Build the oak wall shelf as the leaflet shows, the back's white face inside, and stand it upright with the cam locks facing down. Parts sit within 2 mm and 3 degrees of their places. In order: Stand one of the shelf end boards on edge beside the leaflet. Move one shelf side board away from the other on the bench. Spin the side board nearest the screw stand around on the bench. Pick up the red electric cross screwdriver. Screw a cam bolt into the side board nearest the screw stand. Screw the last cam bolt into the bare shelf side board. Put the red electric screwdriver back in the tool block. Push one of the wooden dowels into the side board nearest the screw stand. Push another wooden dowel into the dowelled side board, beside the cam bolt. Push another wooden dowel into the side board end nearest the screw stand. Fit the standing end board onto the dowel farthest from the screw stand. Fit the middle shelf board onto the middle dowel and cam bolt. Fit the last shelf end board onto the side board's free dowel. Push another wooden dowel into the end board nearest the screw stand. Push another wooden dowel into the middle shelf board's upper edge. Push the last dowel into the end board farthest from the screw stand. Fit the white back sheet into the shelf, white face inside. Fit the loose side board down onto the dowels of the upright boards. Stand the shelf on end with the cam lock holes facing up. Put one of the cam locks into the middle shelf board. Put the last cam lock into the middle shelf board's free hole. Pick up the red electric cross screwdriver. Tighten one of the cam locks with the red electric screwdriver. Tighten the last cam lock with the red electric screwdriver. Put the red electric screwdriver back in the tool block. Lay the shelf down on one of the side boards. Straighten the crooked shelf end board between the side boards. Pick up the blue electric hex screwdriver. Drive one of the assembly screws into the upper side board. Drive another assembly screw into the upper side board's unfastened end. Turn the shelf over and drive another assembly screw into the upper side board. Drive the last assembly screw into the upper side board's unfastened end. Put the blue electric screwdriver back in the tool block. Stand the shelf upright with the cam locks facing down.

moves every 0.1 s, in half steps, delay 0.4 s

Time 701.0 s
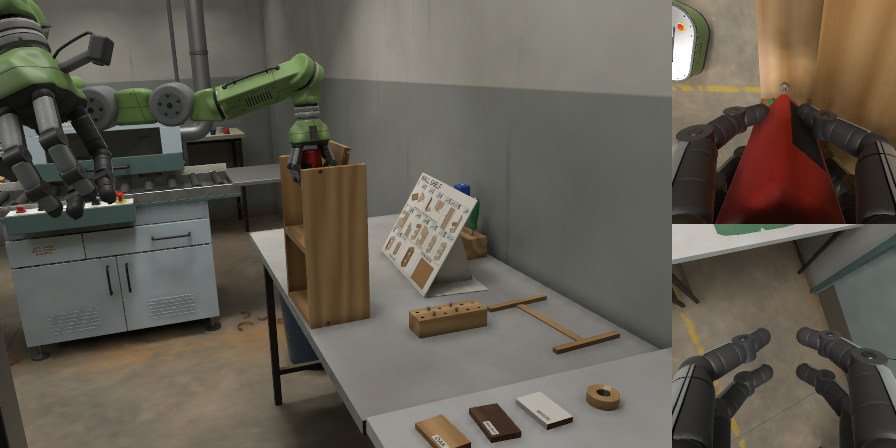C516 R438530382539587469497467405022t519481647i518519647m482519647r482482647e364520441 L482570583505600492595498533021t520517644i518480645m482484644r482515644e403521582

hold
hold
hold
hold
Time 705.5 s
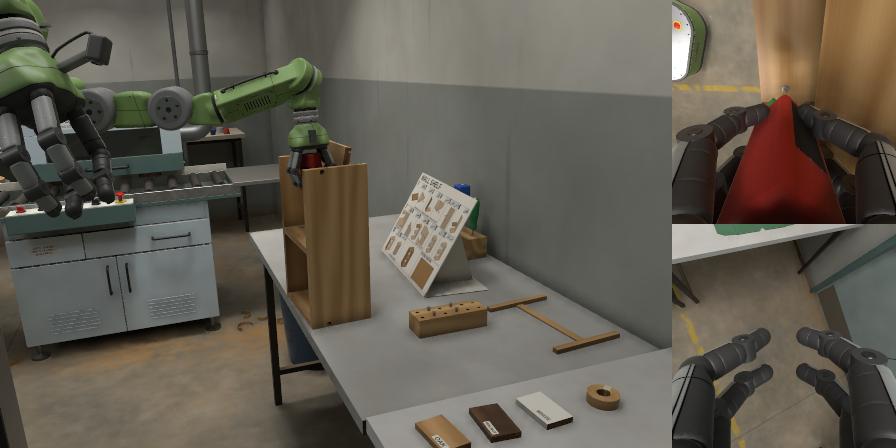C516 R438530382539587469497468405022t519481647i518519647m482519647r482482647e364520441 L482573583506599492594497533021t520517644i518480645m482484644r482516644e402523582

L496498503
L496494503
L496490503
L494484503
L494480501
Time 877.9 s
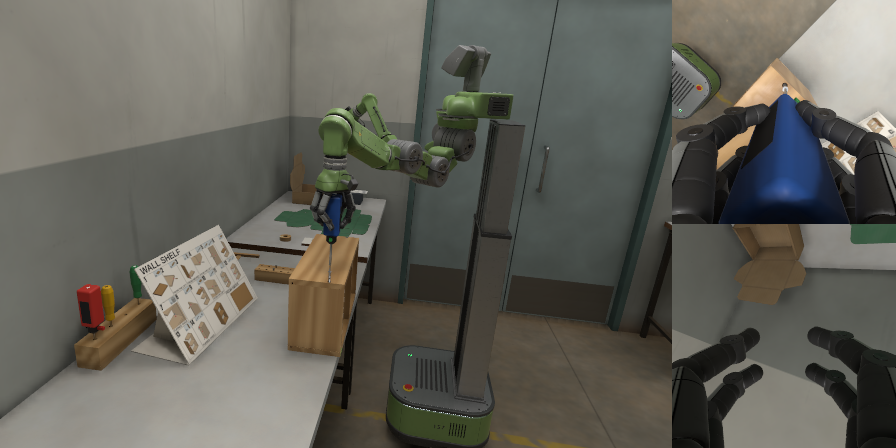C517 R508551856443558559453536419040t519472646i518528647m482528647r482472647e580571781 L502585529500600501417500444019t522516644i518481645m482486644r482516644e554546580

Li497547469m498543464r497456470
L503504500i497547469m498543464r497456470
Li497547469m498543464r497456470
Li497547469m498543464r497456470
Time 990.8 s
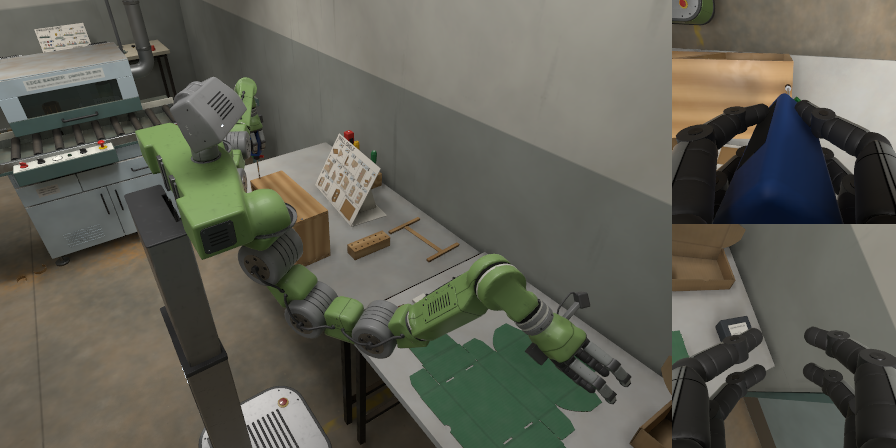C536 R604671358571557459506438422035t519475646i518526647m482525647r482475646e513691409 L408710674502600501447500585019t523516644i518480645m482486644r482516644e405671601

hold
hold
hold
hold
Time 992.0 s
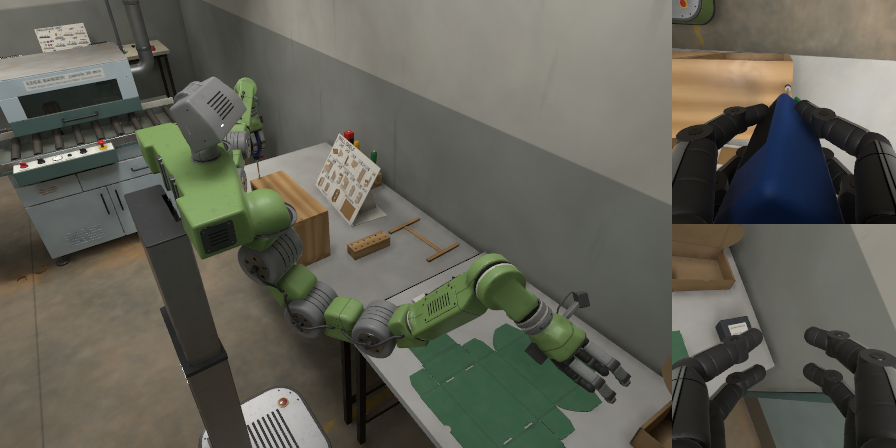C536 R604671358571557459506438422035t519475646i518526647m482525647r482475646e513691409 L408710675502600501447500585019t523516644i518480645m482486644r482516644e405671601

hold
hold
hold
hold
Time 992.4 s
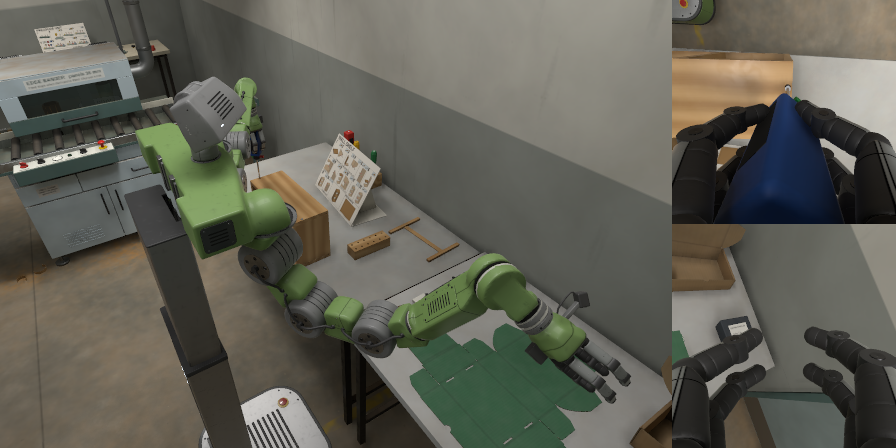C536 R604671358571557459506438422035t519475646i518526647m482525647r482475646e513691409 L408710675502600501447500585019t523516644i518480645m482486644r482516644e405671601

L498520498
hold
hold
hold
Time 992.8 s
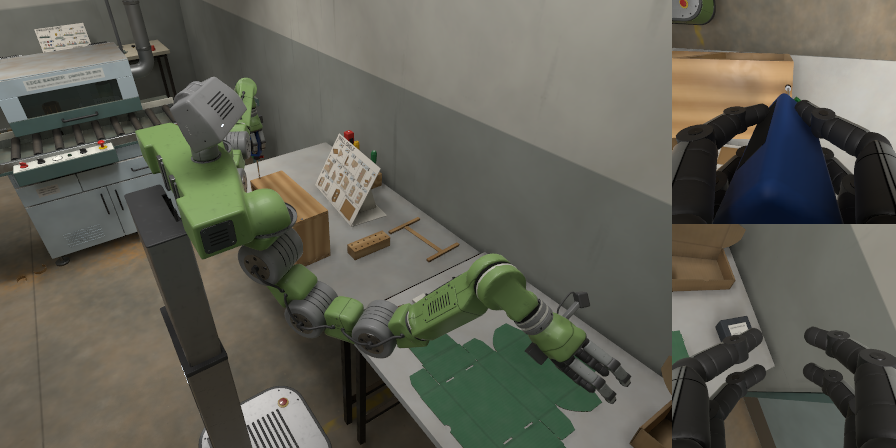C536 R604671358571557459506438422035t519475646i518526647m482525647r482475646e513691409 L408710674502600501447500585019t523516644i518480645m482486644r482516644e405671601

hold
L498522498
hold
hold
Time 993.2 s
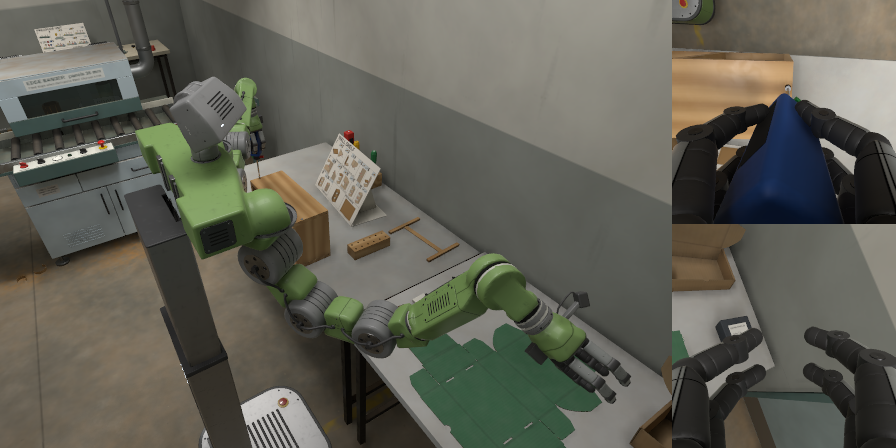C536 R604671358571557459506438422035t519475646i518526647m482525647r482475646e513691409 L408710674502600501447500585019t523516644i518480645m482486644r482516644e405671601

hold
hold
hold
hold
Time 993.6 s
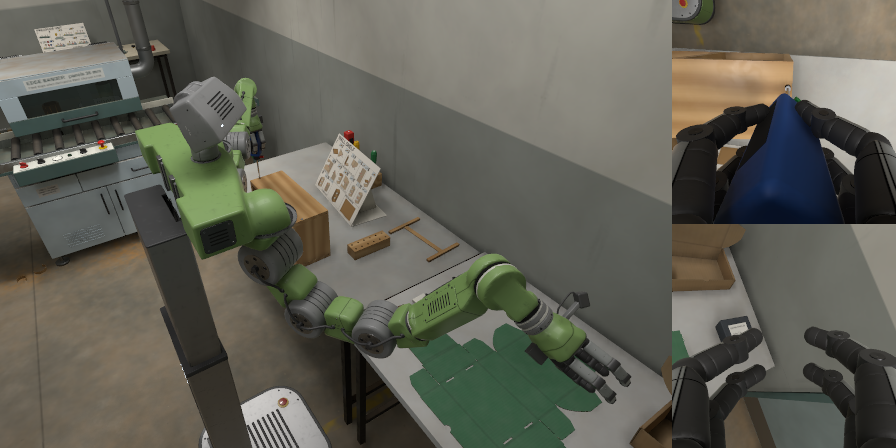C536 R604671358571557459506438422035t519475646i518526647m482525647r482475646e513691409 L408710674502600501447500585019t523516644i518480645m482486644r482516644e405671601

hold
hold
hold
hold
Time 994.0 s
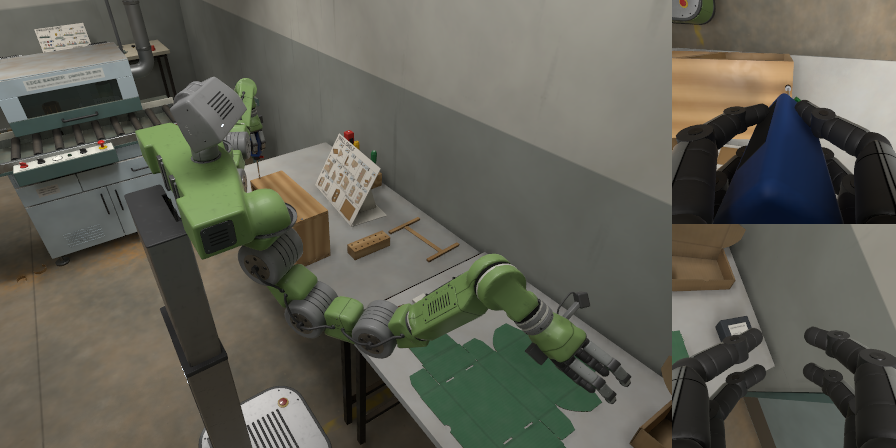C536 R604671358571557459506438422035t519475646i518526647m482525647r482475646e513691409 L408710674502600501447500585019t523516644i518480645m482486644r482516644e405671601

L500522498
hold
L498522498
hold
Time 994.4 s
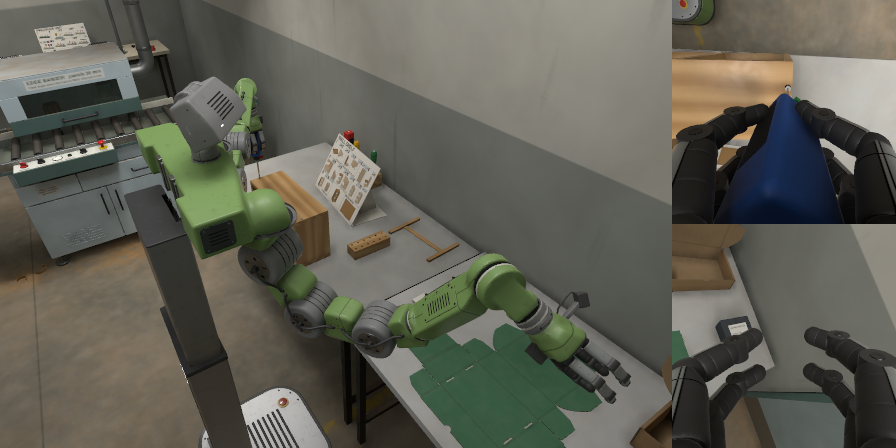C536 R604671358571557459506438422035t519475646i518526647m482525647r482475646e513691409 L408710674502600501448500585019t523516644i518480645m482486644r482516644e405671601

hold
hold
hold
L498520498
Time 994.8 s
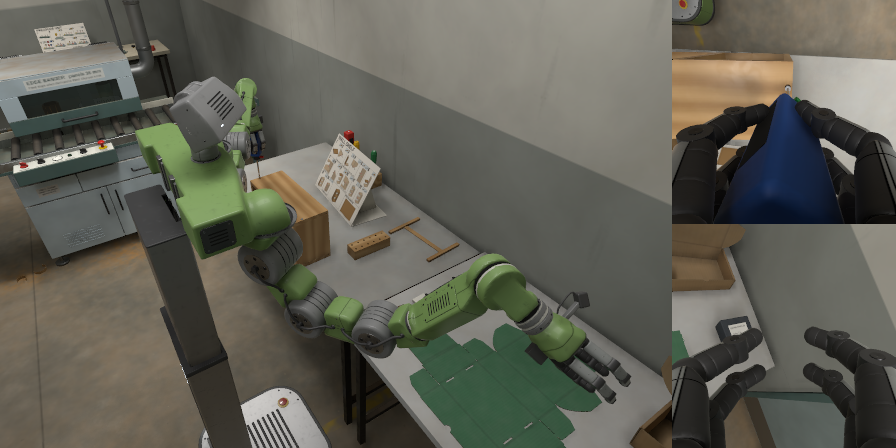C536 R604671358571557459506438422035t519475646i518526647m482525647r482475646e513691409 L408710674502600501448500585019t523516644i518480645m482486644r482516644e405671601

hold
hold
hold
hold
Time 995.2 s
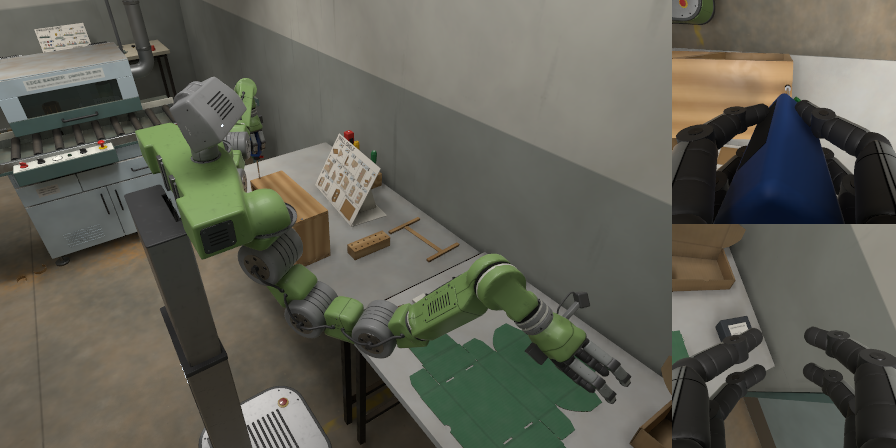C536 R604671358571557459506438422035t519475646i518526647m482525647r482475646e513691409 L408710675502600501447500585019t523516644i518480645m482486644r482516644e405671601

L498520498
hold
hold
hold
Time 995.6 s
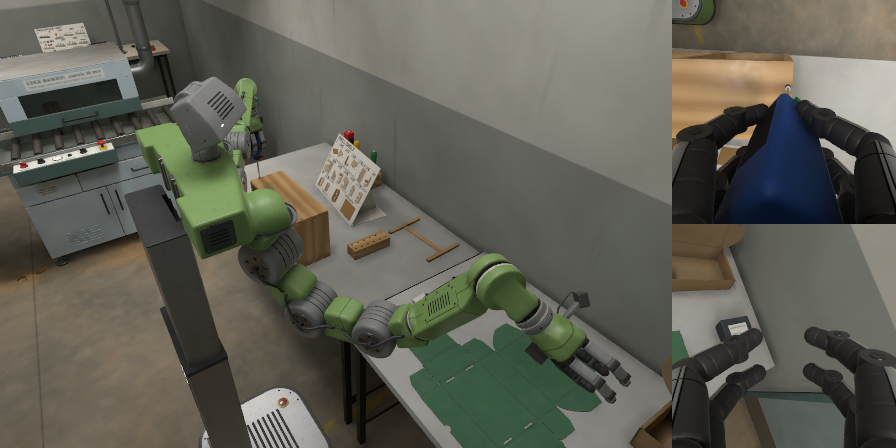C536 R604671358571557459506438422035t519475646i518526647m482525647r482475646e513691409 L408710675502600501447500585019t523516644i518480645m482486644r482516644e405671601

L498522498
hold
hold
hold
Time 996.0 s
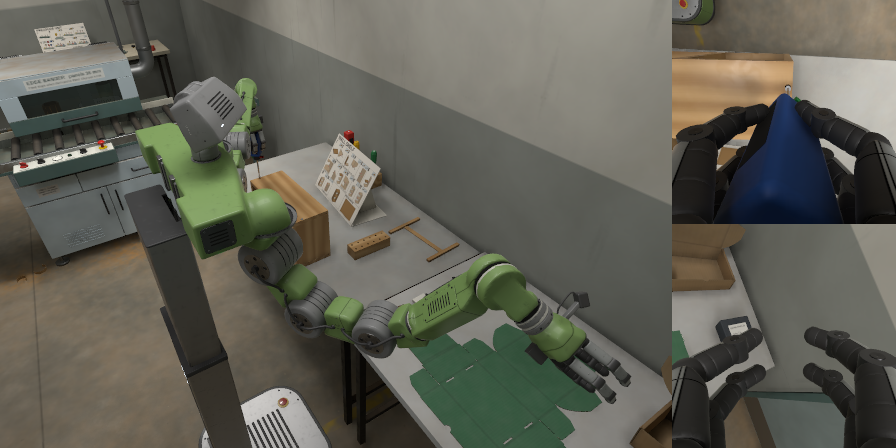C536 R604671358571557459506438422035t519475646i518526647m482525647r482475646e513691409 L408710675502600501448500585019t523516644i518480645m482486644r482516644e405671601

hold
hold
hold
hold
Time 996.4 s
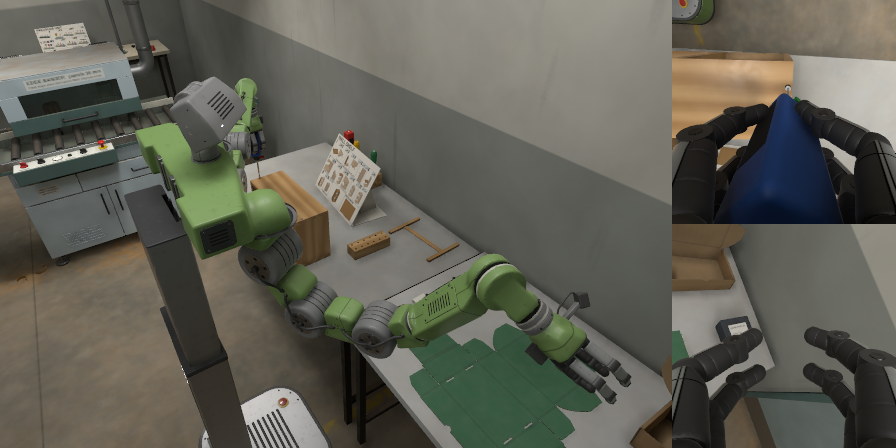C536 R604671358571557459506438422035t519475646i518526647m482525647r482475646e513691409 L408710674502600501447500585019t523516644i518480645m482486644r482516644e405671601

hold
hold
hold
hold
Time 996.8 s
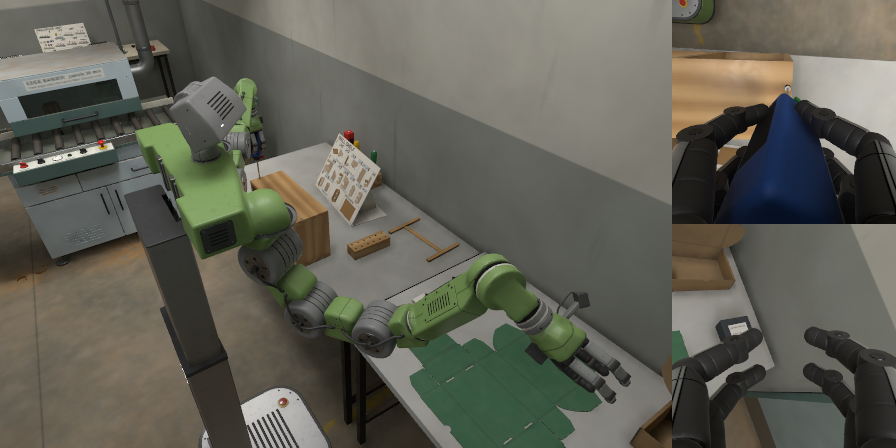C536 R604671358571557459506438422035t519475646i518526647m482525647r482475646e513691409 L408710675502600501447500585019t523516644i518480645m482486644r482516644e405671601

hold
L498520500
hold
hold
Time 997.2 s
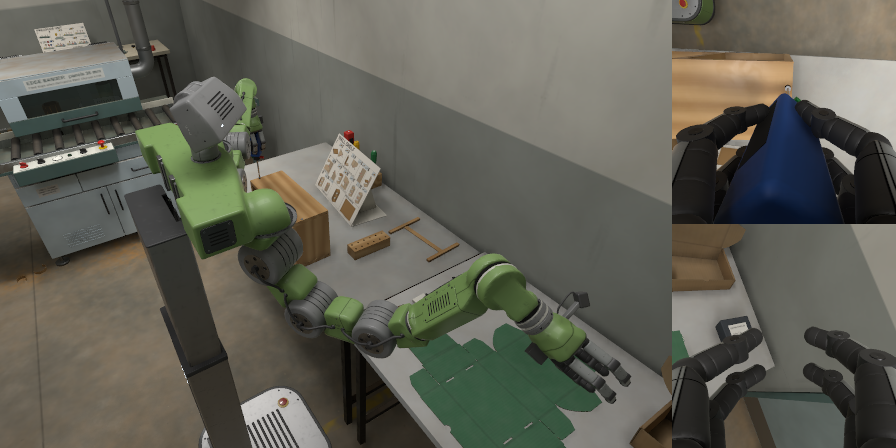C536 R604671358571557459506438422035t519475646i518526647m482525647r482475646e513691409 L408711675502600501448500585019t523516644i518480645m482486644r482516644e405672601

hold
L496522500
hold
hold
hold
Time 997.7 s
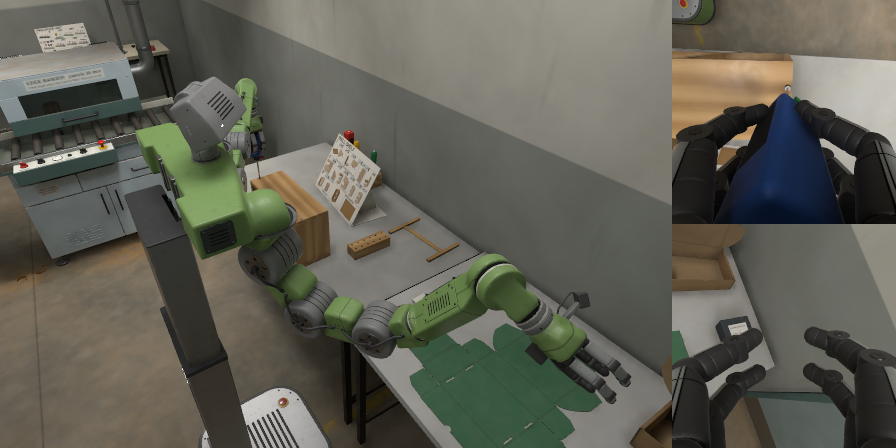C536 R604671358571557459506438422035t519475646i518526647m482525647r482475646e513691409 L408711675502600501447500585019t523516644i518480645m482486644r482516644e405671601

hold
hold
hold
hold
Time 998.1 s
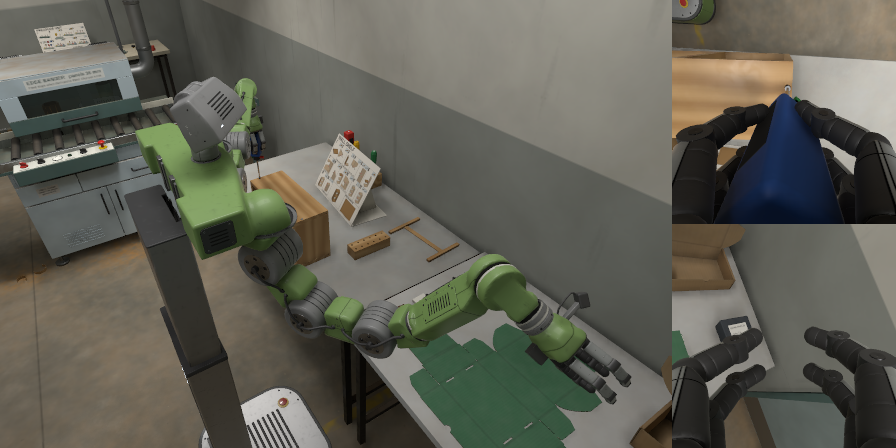C536 R604671358571558459506438422035t519475646i518526647m482525647r482475646e513691409 L408711675502600501447500585019t523516644i518480645m482486644r482516644e405671601

hold
L498522500
hold
hold
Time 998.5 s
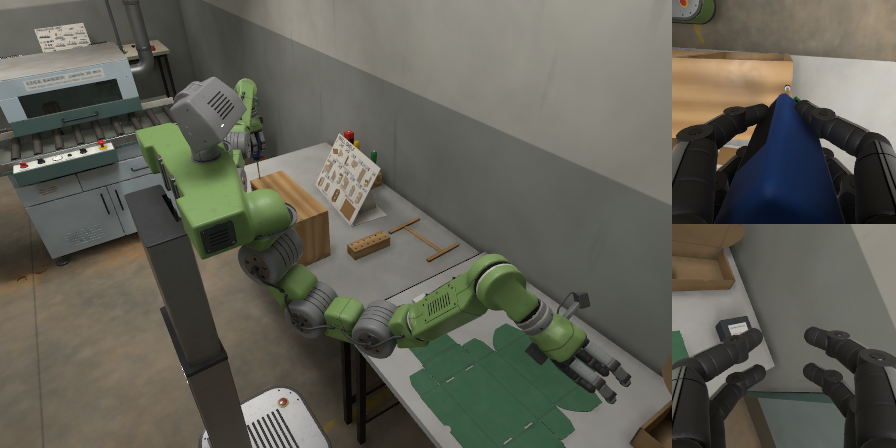C536 R604671358571557459506438422035t519475646i518526647m482525647r482475646e513691409 L408711675502600501447500585019t523516644i518480645m482486644r482516644e405671601

L496520500
L496520500
hold
hold
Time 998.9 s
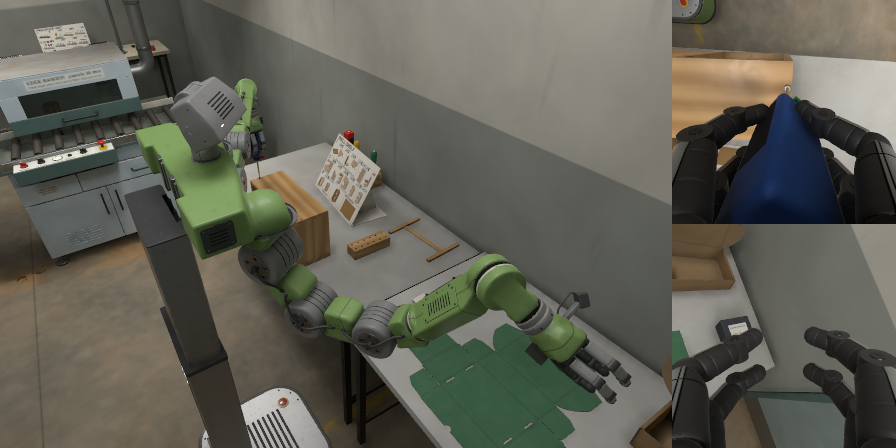C536 R604671358571557459506438422035t519475646i518526647m482525647r482475646e513691409 L408711675502600501447500585019t523516644i518480645m482486644r482516644e405671602

hold
L496518500
L496518500
hold
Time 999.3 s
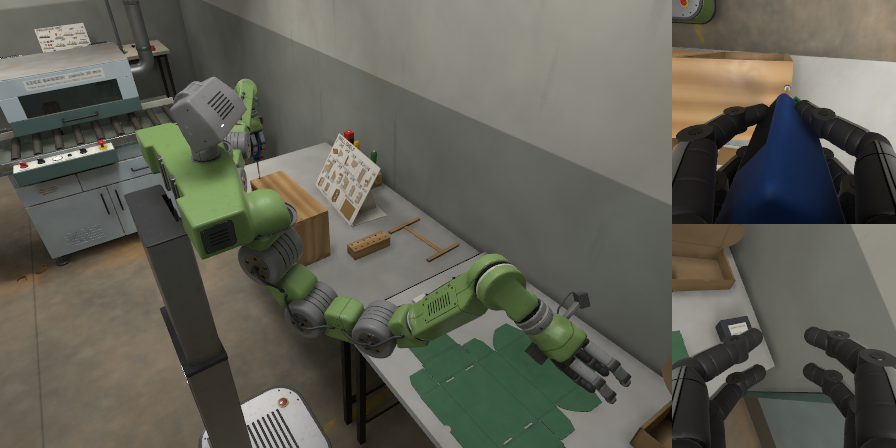C536 R604671358571557459506438422035t519475646i518526647m482525647r482475646e513691409 L408711675502600501447500585019t523516644i518480645m482486644r482516644e405671602

hold
hold
hold
L496516500
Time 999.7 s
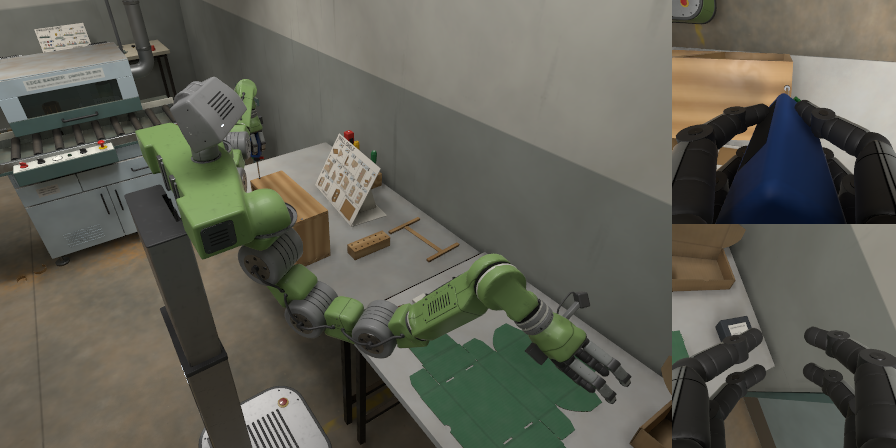C536 R604671358571557459506438422035t519475646i518526647m482525647r482475646e513691409 L408712675502600501446501584019t523516644i518480645m482486644r482516644e405672602

hold
hold
L498514500498508500500
hold
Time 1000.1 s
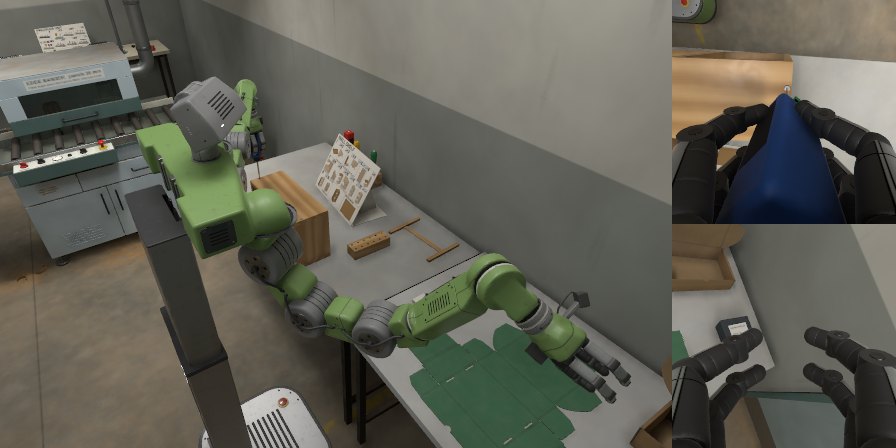C536 R604671358571557459506438422035t519475646i518526647m482525647r482475646e513691409 L408712675502600500446501584019t523516644i518480645m482486644r482516644e405672602

hold
L496516500
hold
hold
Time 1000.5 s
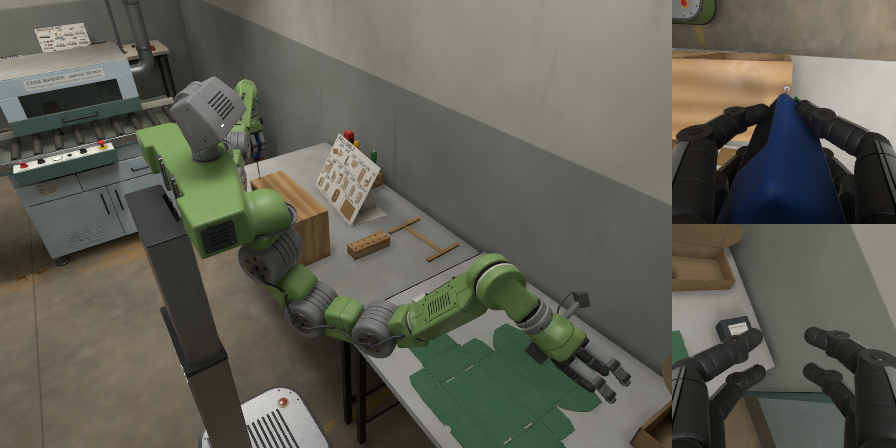C536 R604671358571557459506438422035t519475646i518526647m482525647r482475646e513691409 L408712675502600500447501585019t523516644i518480645m482486644r482516644e405672602

hold
hold
hold
hold
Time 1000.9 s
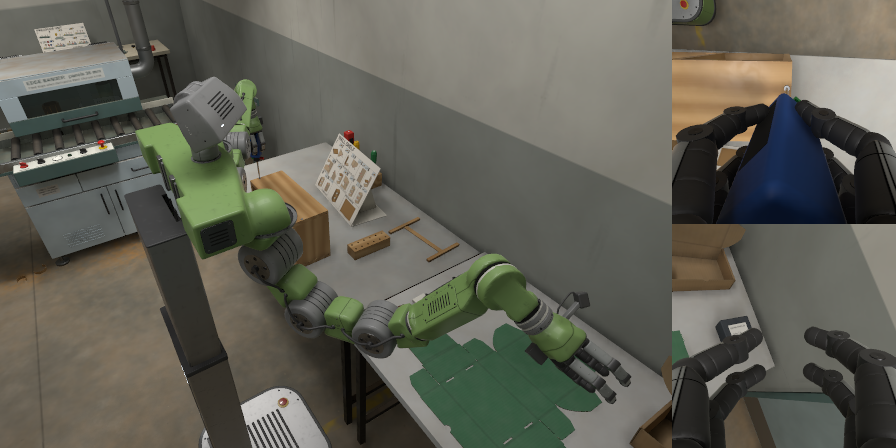C536 R604671358571557459506438422035t519475646i518526647m482525647r482475646e513691409 L408712675502600500448501585019t523516644i518480645m482486644r482516644e405672602

hold
hold
hold
hold
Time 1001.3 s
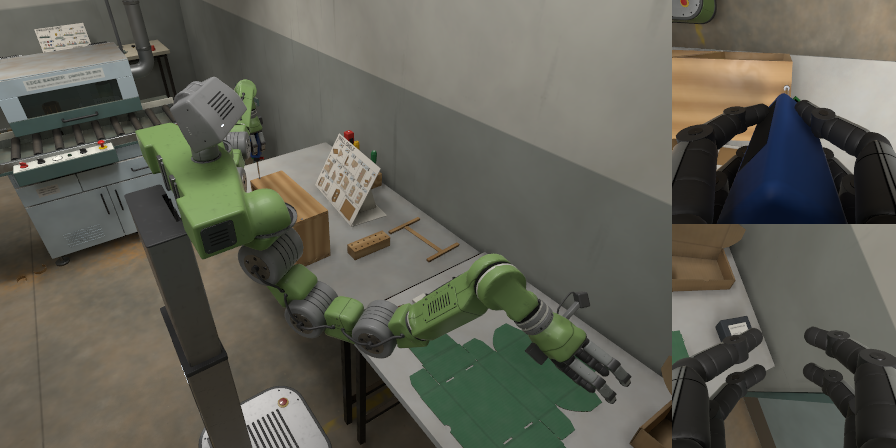C536 R604671358571557459506438422035t519475646i518526647m482525647r482475646e513691409 L408712675502600500447501585019t523516644i518480645m482486644r482516644e405672602

L496518500
hold
hold
hold
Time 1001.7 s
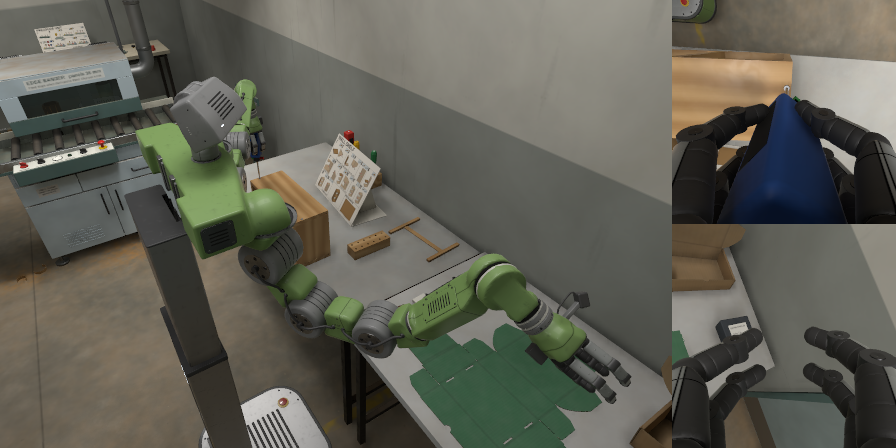C536 R604671358571557459506438422035t519475646i518526647m482525647r482475646e513691409 L408712675503600500446501584019t523516644i518480645m482486644r482516644e405672602

hold
hold
hold
L498518500
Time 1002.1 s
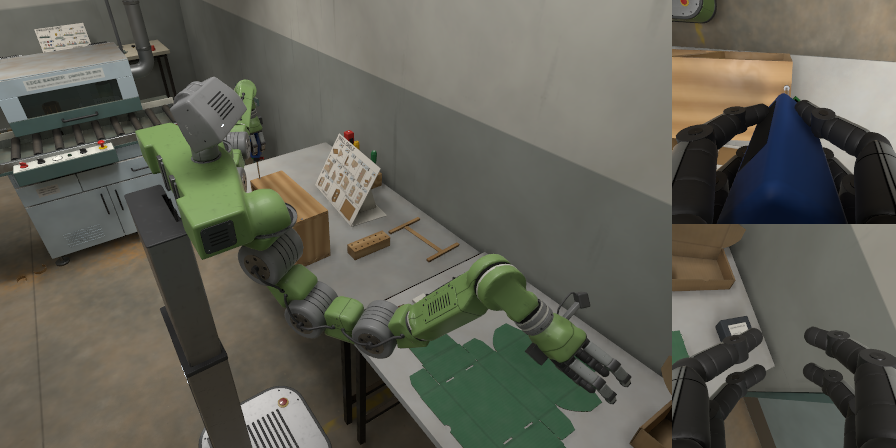C536 R604671358571558459506438422035t519475646i518526647m482525647r482475646e513691409 L408712675503600501446501584019t523516644i518480645m482486644r482516644e405672602

hold
hold
L496518500
hold
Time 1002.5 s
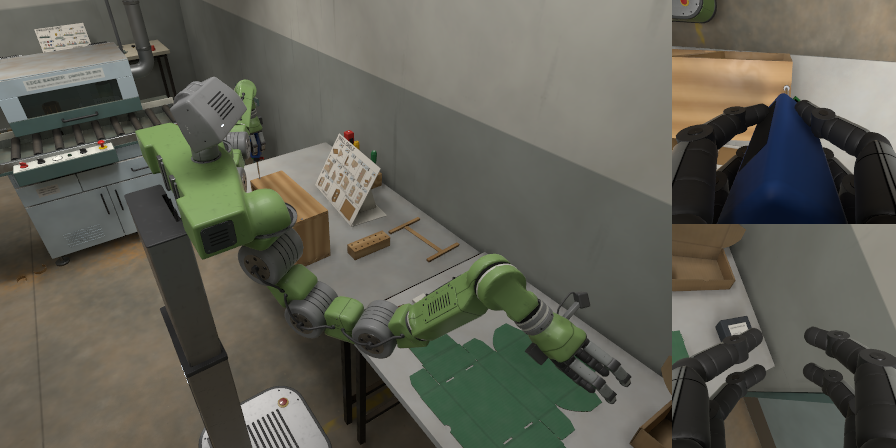C536 R604671358571557459506438422035t519475646i518526647m482525647r482475646e513691409 L408712675503600500446501584019t523516644i518480645m482486644r482516644e405672602

hold
hold
hold
hold
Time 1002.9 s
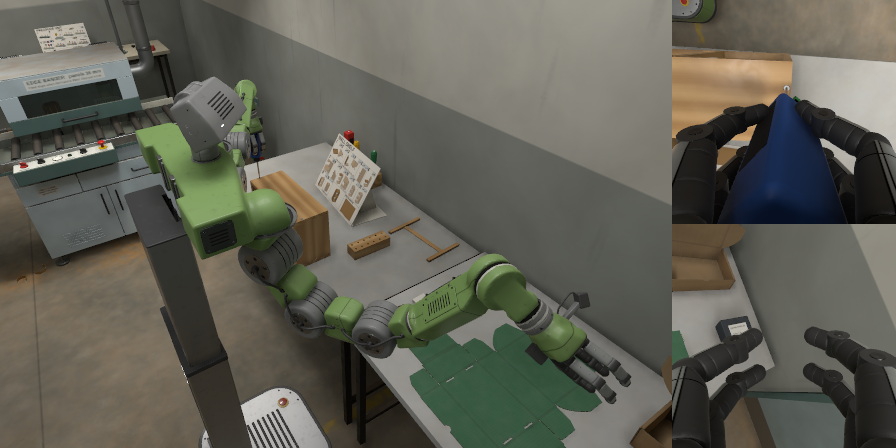C536 R604671358571557459506438422035t519475646i518526647m482525647r482475646e513691409 L408712676503600500446501584019t523516644i518480645m482486644r482516644e405672602

hold
hold
L498520500
L498522500
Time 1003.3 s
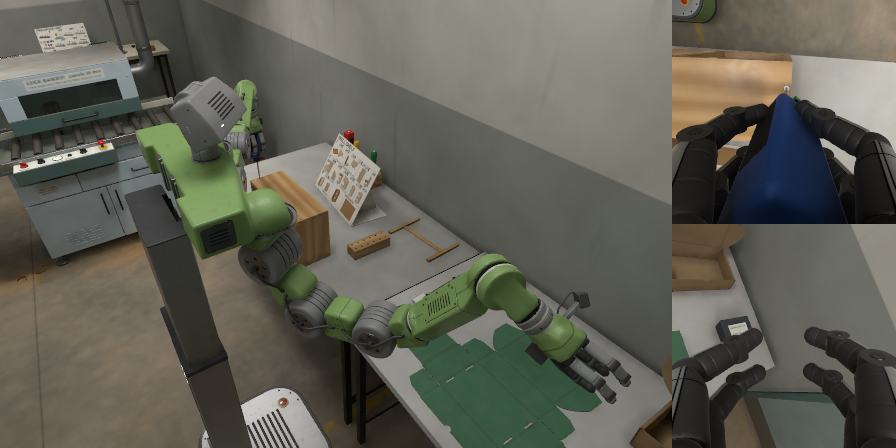C536 R604671358571557459506438422035t519475646i518526647m482525647r482475646e513691409 L408713676503600500446501584019t523515644i518480645m482486644r482516644e405672602

L496524498
L496526500
L496528500
L496530500
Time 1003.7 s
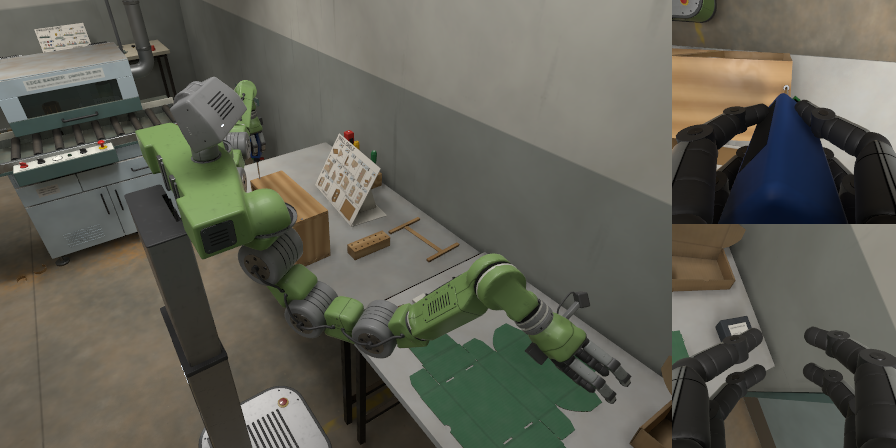C536 R604671358571557459506438422035t519475646i518526647m482525647r482475646e513691409 L408713676503600501446501584019t523515644i518480645m482487644r482516644e405672602

hold
hold
hold
hold
hold
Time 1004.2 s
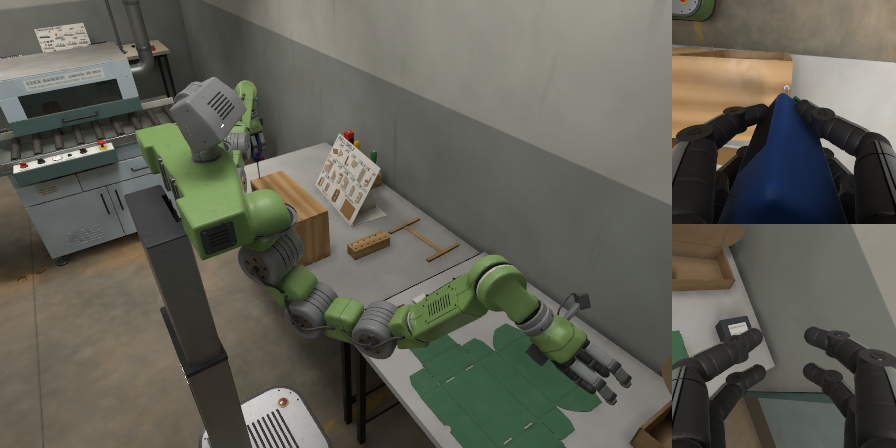C536 R604671357571558459506438422035t519475646i518526647m482525647r482475646e513691409 L408713675503600501446500584019t523515644i518480645m482487644r482516644e405673602

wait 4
L496516500
L496502500
L496500502
hold
hold
L496500494500508500500
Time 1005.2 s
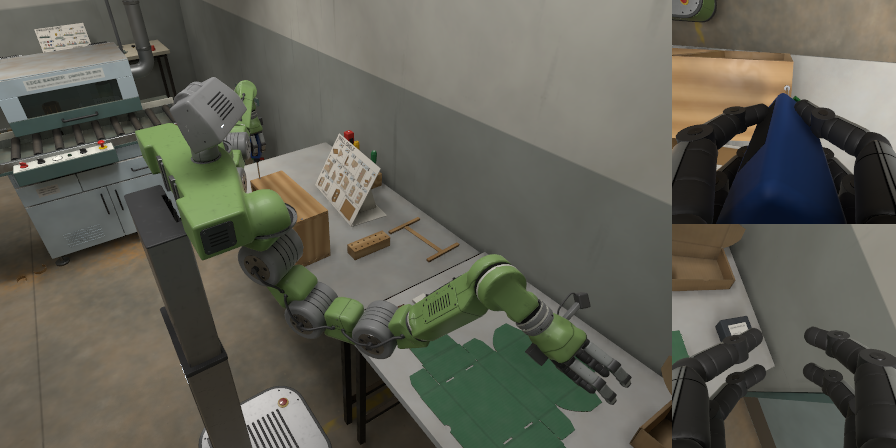C536 R604671358571557459506438422035t519475646i518526647m482525647r482475646e513691409 L408713675503600500446501584019t523515644i518480645m482487644r482516644e405672602

L498500496500498500500
L498500498500490502500
L498500498500492502500
hold
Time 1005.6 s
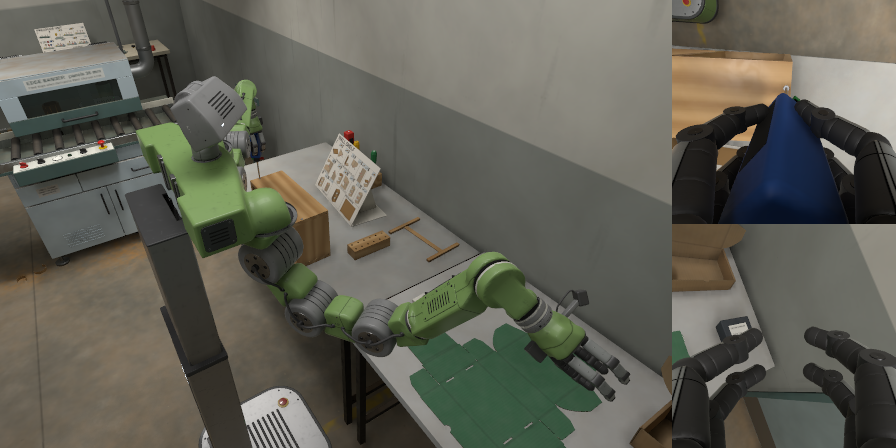C536 R604671358571557459506437422035t519475646i518526647m482525647r482475646e513691409 L408713676503600499446502584019t523515644i518480645m482487644r482516644e405671602

hold
hold
L498484498
L498470498
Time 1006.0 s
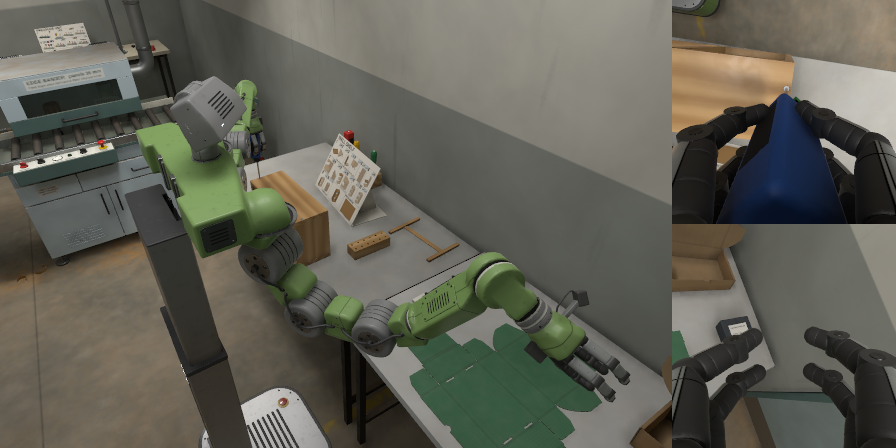C536 R604671358571557459506437422035t519475646i518526647m482525647r482475646e513691409 L408713676502600500440501580019t523516644i518481645m482486644r482516644e405671602

L502460496500504498500
L508464492502506496500
L517468485504512492500
L527470479506516490500
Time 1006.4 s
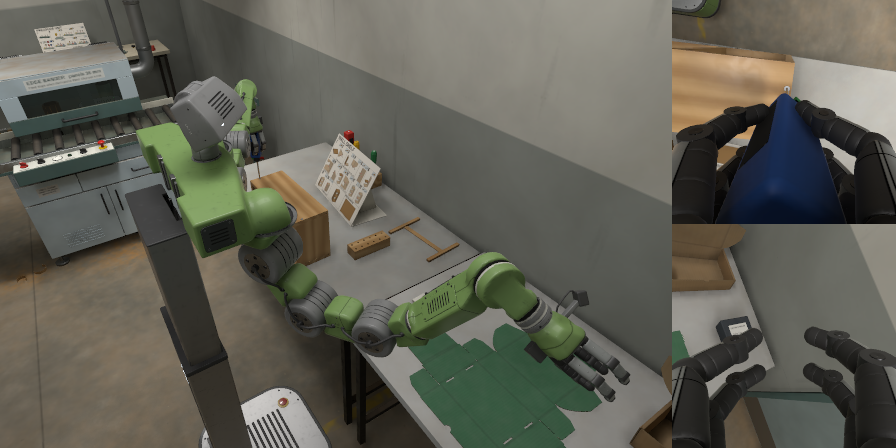C536 R604671359571557459506437422035t519475646i518526647m482525647r482475646e513691409 L408711676502600500440501580019t523516644i518481645m482486644r482516644e405671602

L529474479506516490500
L527476481506516490500
L535472475508518488500
L547466468511522484500
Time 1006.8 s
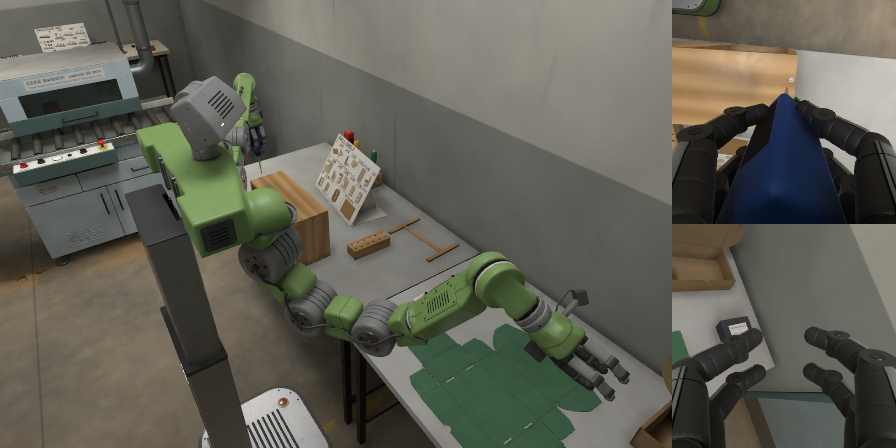C536 R604671359571557459506437422035t519475646i518526647m482525647r482475646e513691409 L410705674506600502446502584019t523516644i518481645m482486644r482516644e405666600

L555464462513526482500
L557464460515528484500
L553468462514526486500
L549474466512524488500
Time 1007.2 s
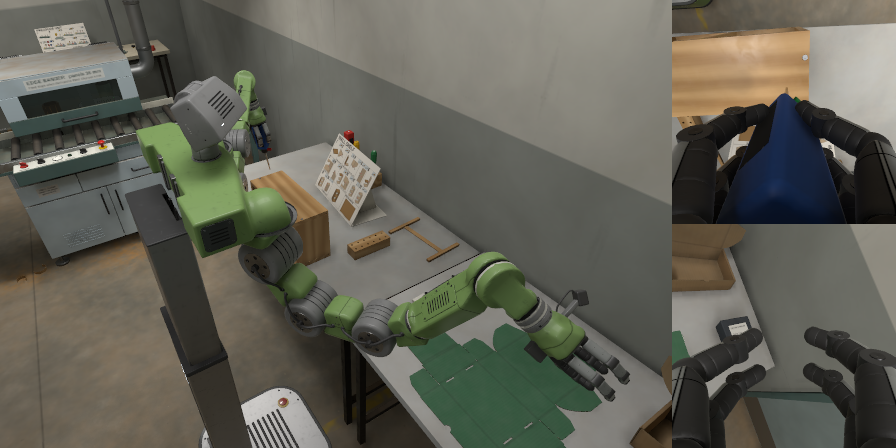C536 R604671359571557459506437422035t519475646i518526647m482525647r482475646e513691409 L419699670515599507457500590019t523516644i518481645m482486644r482516644e406667595

L541480473510520490500
L537484475508518492500
L547484468510522490500
L559482460514526490500
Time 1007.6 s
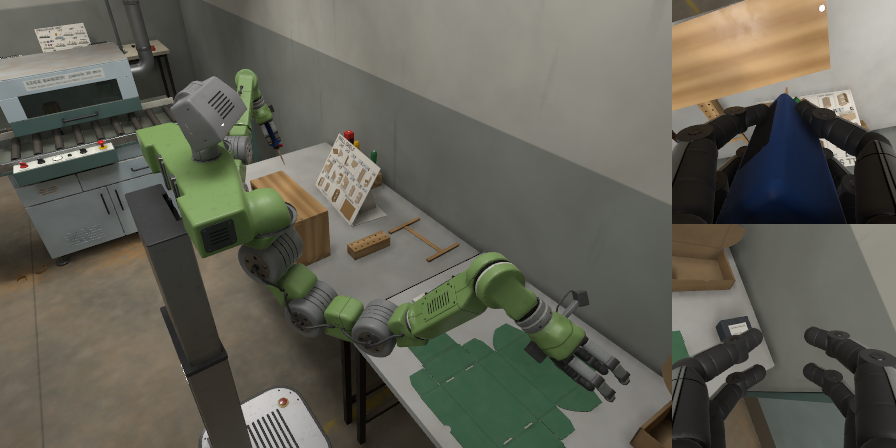C536 R604671358571557459506437422035t519475646i518526647m482525647r482475646e513691409 L431693662527595513475494597019t523516644i518481645m482486644r482516644e408669587

L561484458516526493500
L555488462514526494500
L543494469512522496500
L535496475510518498500
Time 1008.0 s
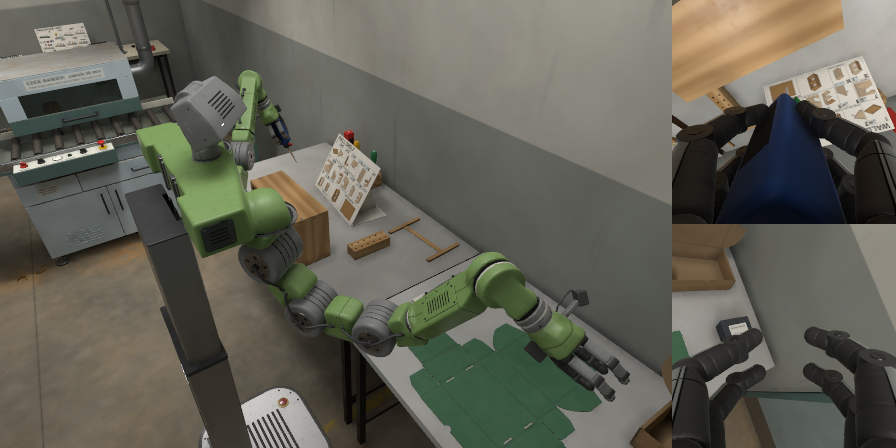C536 R604671359571557459506437422035t519475646i518526647m482525647r482475646e513691409 L442689656536592516490486599019t523516644i518481645m482486644r482516644e410672582

L537500475510518498500
L541500473510520500500
L527500481506514500500
Le506512502
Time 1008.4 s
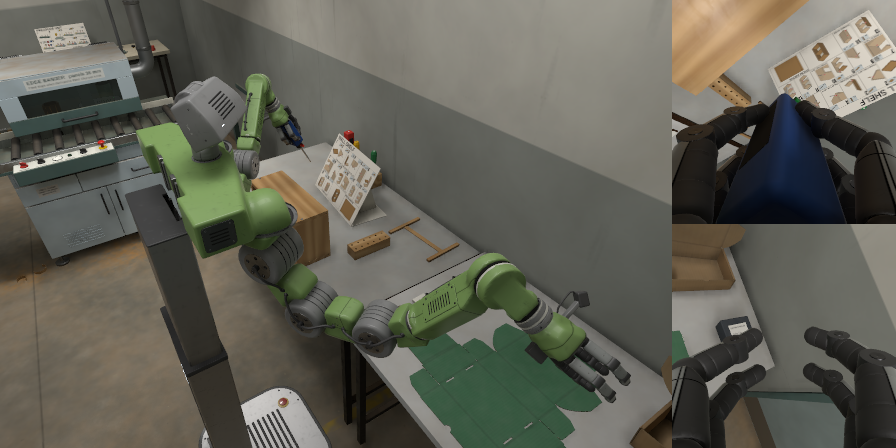C536 R604671358571557459506438422035t519475646i518526647m482525647r482475646e513691409 L453688649541589519507476597019t523516644i518481645m482486644r482516644e414677577

hold
hold
hold
hold
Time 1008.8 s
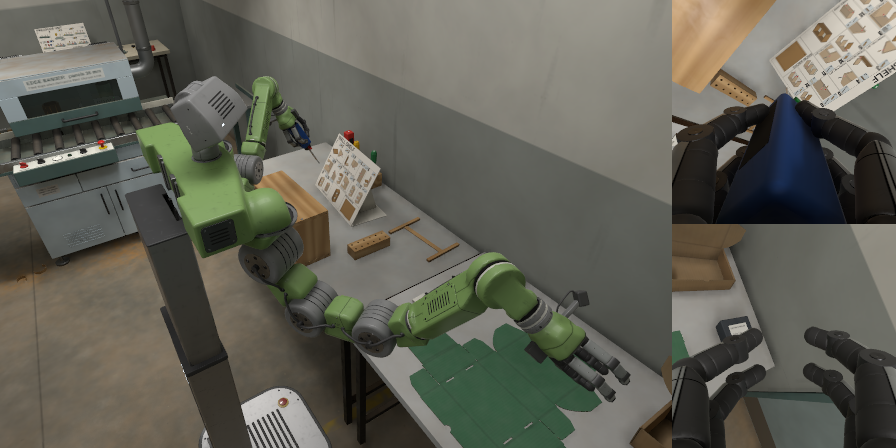C536 R604671358571557459506437422035t519475646i518526647m482525647r482475646e513691409 L461688645544588520518470594019t522516644i518481645m482486644r482516644e417680574

hold
L496498500
hold
hold
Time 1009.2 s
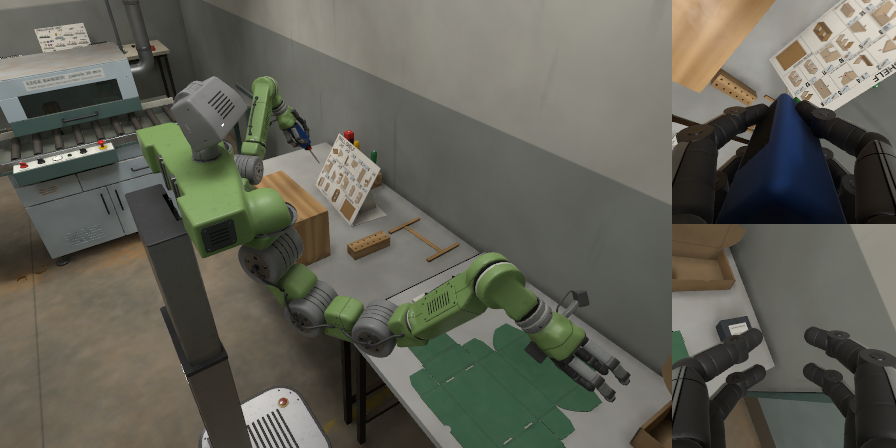C536 R604671358571557459506437422035t519475646i518526647m482525647r482475646e513691409 L460688645544588519518470594019t522516644i518481645m482486644r482516644e417681575

hold
B500501500
B501505499
B502510497
B503516495
B505521494
Lt496469481i499547468m499542468r499456469 B506527494
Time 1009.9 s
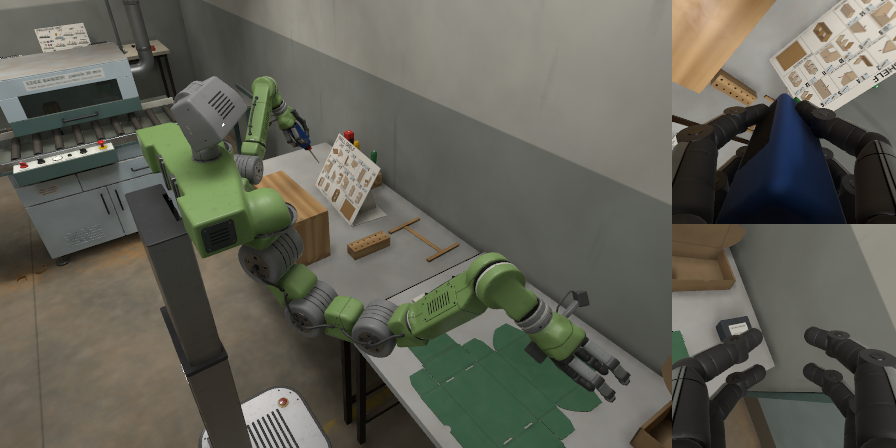C536 R604671358571557459506438422035t519475646i518526647m482525647r482475646e513691409 L460688645544588519518470594019t522516644i518481645m482486644r482516644e417681575

L496500506 B507532492
B507536491
B509541489
B510545488
